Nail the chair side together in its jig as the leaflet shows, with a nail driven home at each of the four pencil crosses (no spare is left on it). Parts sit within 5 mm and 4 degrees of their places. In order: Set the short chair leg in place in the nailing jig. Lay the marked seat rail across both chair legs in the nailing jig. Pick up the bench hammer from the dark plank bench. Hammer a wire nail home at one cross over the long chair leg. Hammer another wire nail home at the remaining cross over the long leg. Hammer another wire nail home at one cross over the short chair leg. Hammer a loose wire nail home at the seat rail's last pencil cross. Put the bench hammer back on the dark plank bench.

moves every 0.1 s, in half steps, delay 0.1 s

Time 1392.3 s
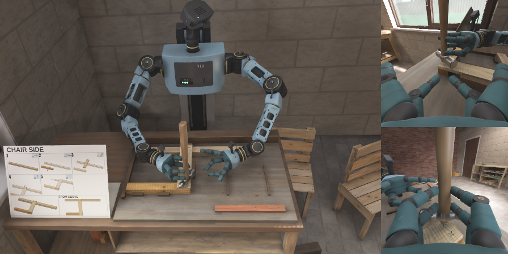C538 R475742480581500441441499419016t519484630i519516631m481517631r481483630e404738584 L500747489407512464464500593112t519592615i519408615m481483631r481517631e582703568

R500502503e507502495
Re505500497
hold
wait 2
R496410502494500492500
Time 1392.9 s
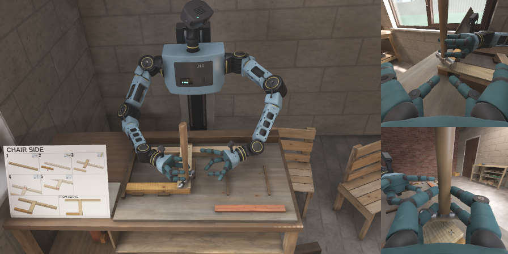C538 R475743480581500441441499419016t519484630i519516631m481517631r481483630e404739584 L500747489407512464464500593112t519592615i519408615m481483631r481517631e582703568

R493356502490500487500e472460487
R498472499497500497500e501490493
R506636500508500512500e544530501
R504562501503500505500e520518501
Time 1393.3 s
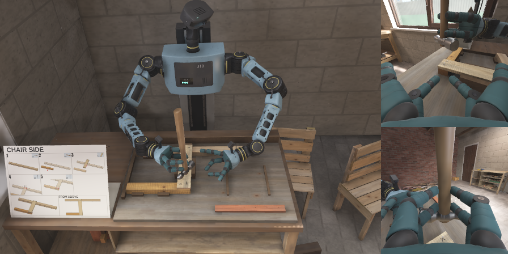C538 R474729479581495441441499419016t519484630i519516631m481517631r481483630e401735583 L500747489407512464464500593112t519592615i519408615m481483631r481517631e582703568

R496394507492500491500e478474492
R498456506497500497500e490490497
R505602504508500509500e534522500
R502548504505500504500e517514499
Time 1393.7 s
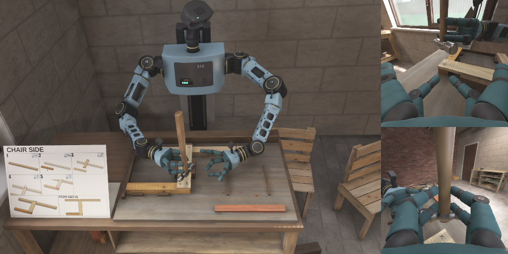C538 R474731479581495441441498419016t519484630i519516631m481517631r481483630e402735583 L500747489407512464464500593112t519592615i519408615m481483631r481517631e582703568

R498390506493500489500e478472492
R497456503497500497500e490490497
R505604504507498511500e535524499
R502548504503500503500e517516502
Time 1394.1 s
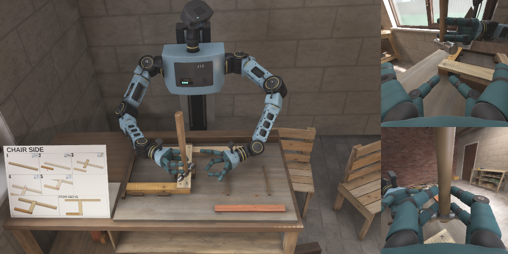C538 R475731479581496441441498419016t519484630i519516631m481517631r481483630e402735583 L500747489407512464464500593112t519592615i519408615m481483631r481517631e582703568

R496388507492500488500e477472493
R497456503498500496500e490488497
R505604504507500511500e534524500
R502550504503500505500e517516502
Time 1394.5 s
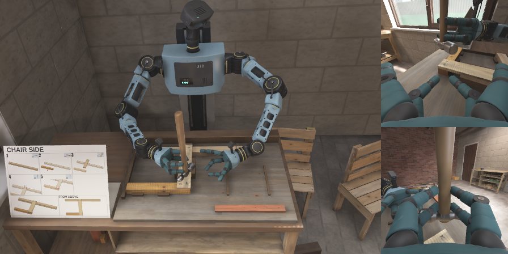C538 R474731479581495441441498419016t519484630i519516631m481517631r481483630e402735583 L500747489407512464464500593112t519592615i519408615m481483631r481517631e582703568

R496390507493500489500e477474493
R499456504498500496500e490488497
R506604502508500509500e534522500
R502548504502500504500e517514502
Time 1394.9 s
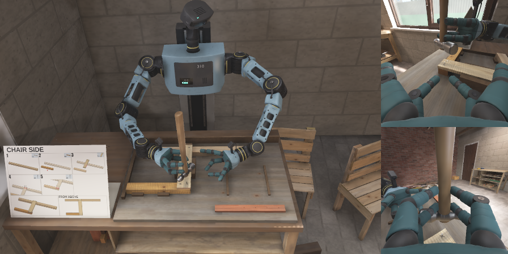C538 R475731479581496441441498419016t519484630i519516631m481517631r481483630e402735583 L500747489407512464464500593112t519592615i519408615m481483631r481517631e582703568

R495390506491500489500e477474493
R496456505497500497500e490490497
R505604504508498509500e534524500
R503548505505498504500e517514502
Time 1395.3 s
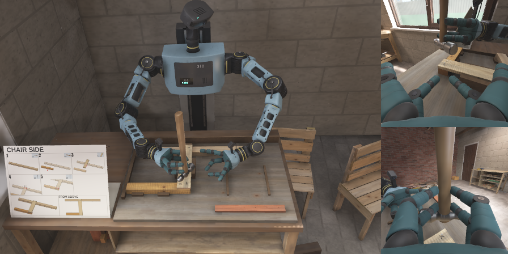C538 R474731479581496441441498419016t519484630i519516631m481517631r481483630e402735583 L500747489407512464464500593112t519592615i519408615m481483631r481517631e582703568

R496388507492500488500e477472493
R499456504497502497500e489488498
R506604502507500511500e534524500
R502550504505500504500e517516502
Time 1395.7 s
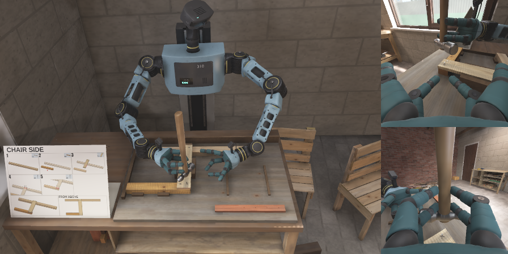C538 R474731479581495441441498419016t519484630i519516631m481517631r481483630e402735583 L500747489407512464464500593112t519592615i519408615m481483631r481517631e582703568

R495388506492500488500e478474492
R497456503498500496500e490488497
R506604502507498511500e534520500
R503548505503500505500e517514502
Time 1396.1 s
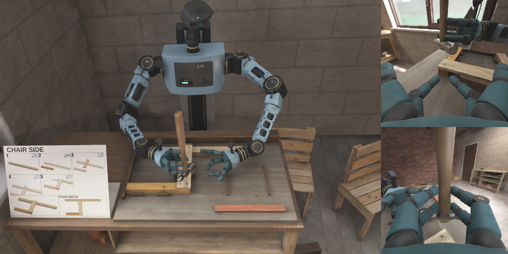C538 R475735479581497441441498419016t519484630i519516631m481517631r481483630e404738583 L500747489407512464464500593112t519592615i519408615m481483631r481517631e582703568

R496388507492500488500e477474493
R498456506498500496500e489490498
R505604504508500509500e534524500
R502548504503500505500e517514502
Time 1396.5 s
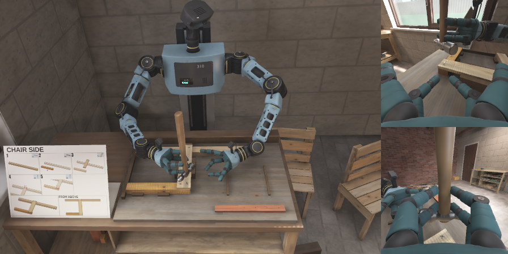C538 R474731479581495441441498419016t519484630i519516631m481517631r481483630e402735583 L500747489407512464464500593112t519592615i519408615m481483631r481517631e582703568

R496390507491500489500e477472493
R497456503497500497500e490488497
R506604502508500509500e535524499
R503548503505500504500e517514502
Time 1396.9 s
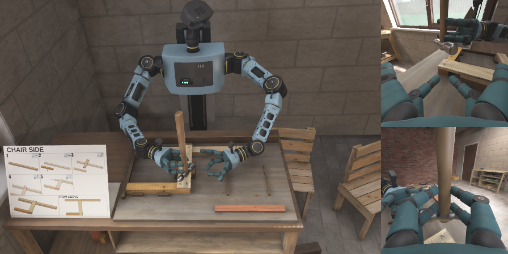C538 R475735479581497441441498419016t519484630i519516631m481517631r481483630e404738584 L500747489407512464464500593112t519592615i519408615m481483631r481517631e582703568

R496388507492500488500e477474493
R498456506497500497500e489490498
R505604504507498511500e534524500
R502550504505498504500e517514502
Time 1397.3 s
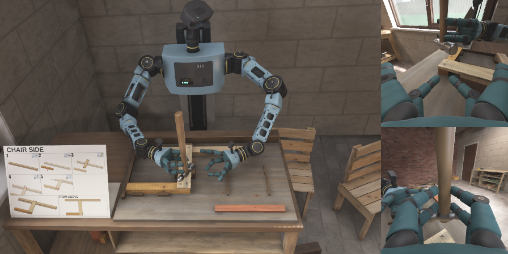C538 R474731479581495441441498419016t519484630i519516631m481517631r481483630e402736583 L500747489407512464464500593112t519592615i519408615m481483631r481517631e582703568

R496388507492500488500e477472493
R499456504498500496500e489488498
R506604502507500511500e534522500
R503550503503500505500e517514502
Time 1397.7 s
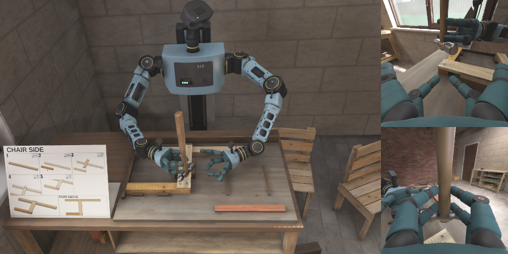C538 R475735479581497441441498419016t519484630i519516631m481517631r481483630e404738584 L500747489407512464464500593112t519592615i519408615m481483631r481517631e582703568

R496378507492500488500e474470494
R497384510494500492500e467468495
R501502511503500503500e496496499
R505588507508500509500e520522504
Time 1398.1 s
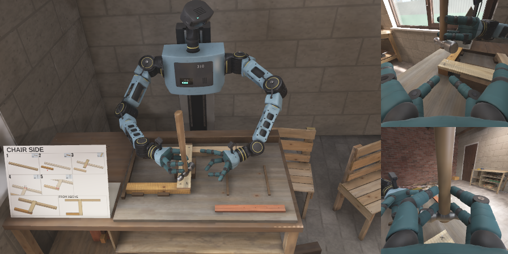C538 R475729480581496441441498419016t519484630i519516631m481517631r481483630e401735583 L500747489407512464464500593112t519592615i519408615m481483631r481517631e582703568

R503584503e527526505
R502550501e521518503
R499526504e516512500
R499510504e510506498
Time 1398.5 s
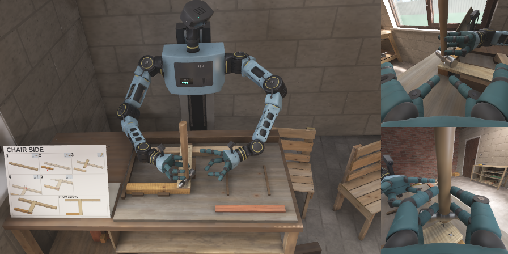C538 R475743479581500441441499419016t519484630i519516631m481517631r481483630e405739585 L500747489407512464464500593112t519592615i519408615m481483631r481517631e582703568

Re507500498
R500502503
hold
hold
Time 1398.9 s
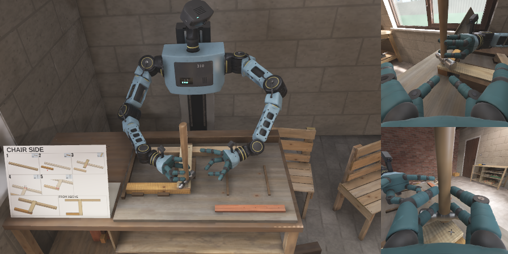C538 R475743480581500441441498419016t519484630i519516631m481517631r481483630e405739585 L500747489407512464464500593112t519592615i519408615m481483631r481517631e582703568

R496410502495500490500
R493356502492500485500
R498472499500500497500e499490492
R506636500510500513500e541526498
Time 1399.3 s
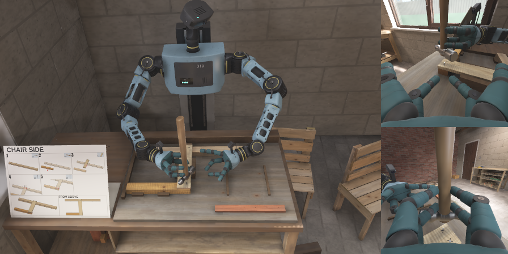C538 R474729479581494441441499419016t519484630i519516631m481517631r481483630e402736583 L500747489407512464464500593112t519592615i519408615m481483631r481517631e582703568

R502560501503500505500e517514499
R495392506492500491500e477472493
R496456505497500497500e490490497
R506604502508500509500e535522499
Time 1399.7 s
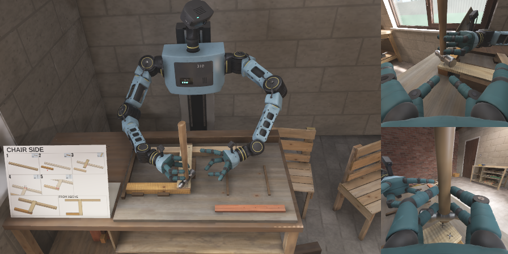C538 R475736479581497441441499419016t519484630i519516631m481517631r481483630e403737584 L500747489407512464464500593112t519592615i519408615m481483631r481517631e582703568

R505548504503500503500e517514499
R496388507492500488500e477474493
R498456506497500497500e490490497
R505604504507498511500e534522500
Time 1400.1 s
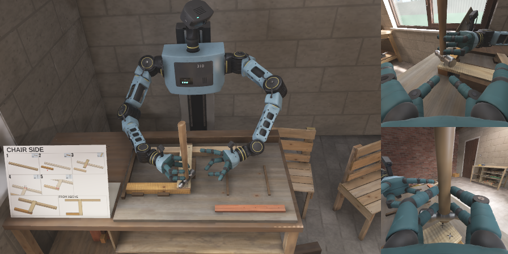C538 R474732479581495441441499419016t519484630i519516631m481517631r481483630e402736583 L500747488407512464464500593112t519592615i519408615m481483631r481517631e582703568

R503548503505498504500e518514500
R498388506492500488500e477474493
R499454504497500497500e489490498
R505604504507500511500e534522500
